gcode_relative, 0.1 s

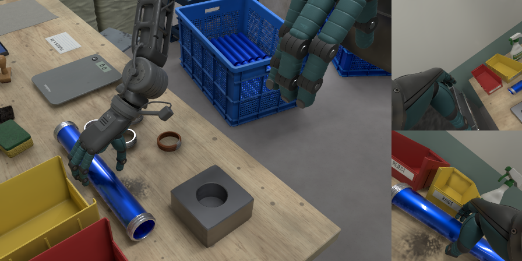R 663 -236 40, 18 0 -98, 98 1 18, 68, tips 15 5 125, 21 88 125, 4 88 125, -12 89 122. L 571 164 482, 0 0 -100, -100 0 0, 96, tips 15 12 123, 21 -106 124, 4 -106 125, -13 -107 122. Camera 854 336 672, -46 -59 -67, -79 62 0

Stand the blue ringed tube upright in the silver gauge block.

T1 G91 G1 X0.7 Y-0.3 Z-2.0
